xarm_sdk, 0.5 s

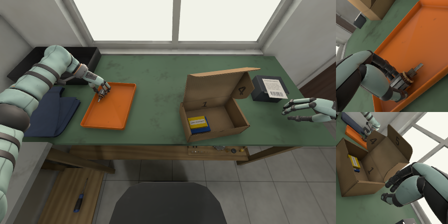R 388 -388 921, 27 33 -91, 58 70 42, 13, tips 13 27 104, 18 52 106, 3 52 105. L 598 321 786, 0 1 -100, 6 100 1, 29, tips 13 -7 105, 18 -48 106, 4 -49 105. Base. Head 0 45. Camera 191 -1 1261, 52 0 -85, 0 -100 0
right.set_servo_cartesian([388.5, -388.0, 921.4, 155.0, -0.1, 140.5])
right.set_gripper_position(135)
right.move_thumb(12.9, 26.5, 104.4)
right.move_index(18.1, 51.8, 105.7)
right.move_middle(3.0, 52.0, 105.1)
left.set_servo_cartesian([597.6, 320.8, 786.2, 179.6, -0.1, 176.4])
left.set_gripper_position(303)
left.move_thumb(12.6, -7.1, 104.8)
left.move_index(17.8, -47.6, 105.9)
left.move_middle(3.5, -49.1, 104.8)
base.move(0.0, 0.0, 0.0)
head.move(0.0, 45.1)

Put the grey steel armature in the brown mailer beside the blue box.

right.set_servo_cartesian([388.4, -387.7, 921.5, 154.9, -0.1, 140.5])
right.move_middle(3.1, 51.8, 105.0)
left.set_servo_cartesian([597.6, 321.2, 785.9, 179.6, -0.1, 176.4])
left.set_gripper_position(108)
left.move_thumb(13.6, -27.0, 101.8)
left.move_index(16.6, -36.6, 101.3)
left.move_middle(3.3, -41.0, 102.5)
base.move(0.0, -0.1, 0.0)
